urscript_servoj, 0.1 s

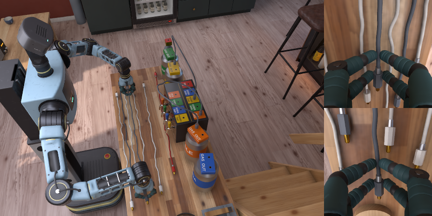R joints -11 72 4 102 71 -86 10, 386 -467 45, 0 2 -100, 100 0 0, 2, tips 18 -9 130, 19 9 129, -19 15 131, -19 -12 130. L joints 39 51 -56 119 60 -96 56, 391 192 44, 0 -1 -100, -100 1 0, 2, tips 19 9 130, 19 -9 130, -19 -13 131, -19 13 131. Torso joints 696. Base. Camera 399 -929 1206, 11 63 -77, 98 -21 -3
servoj([-0.1981, 1.2486, 0.0722, 1.7792, 1.2478, -1.5041, 0.1771]) # right
rq_move(251) # right
set_thumb([0.018, -0.009, 0.130]) # right
set_index([0.019, 0.009, 0.129]) # right
set_middle([-0.019, 0.015, 0.131]) # right
set_ring([-0.019, -0.012, 0.130]) # right
servoj([0.6787, 0.8966, -0.9711, 2.0782, 1.0532, -1.6673, 0.9825]) # left
rq_move(251) # left
set_thumb([0.019, 0.009, 0.130]) # left
set_index([0.019, -0.009, 0.130]) # left
set_middle([-0.019, -0.013, 0.131]) # left
set_ring([-0.019, 0.013, 0.131]) # left
set_torso([0.696])
set_base([0.000, 0.000, 0.0000])

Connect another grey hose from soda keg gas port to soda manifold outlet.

servoj([-0.2827, 1.2574, 0.2067, 1.8224, 1.2767, -1.5303, 0.1961]) # right
rq_move(255) # right
set_thumb([0.018, 0.009, 0.121]) # right
set_index([0.019, -0.017, 0.114]) # right
set_middle([-0.019, -0.016, 0.114]) # right
set_ring([-0.019, 0.016, 0.114]) # right
servoj([0.6974, 0.9150, -0.9339, 2.1201, 1.0931, -1.6908, 1.0036]) # left
rq_move(255) # left
set_thumb([0.019, -0.007, 0.122]) # left
set_index([0.019, 0.016, 0.115]) # left
set_middle([-0.019, 0.015, 0.116]) # left
set_ring([-0.019, -0.015, 0.116]) # left
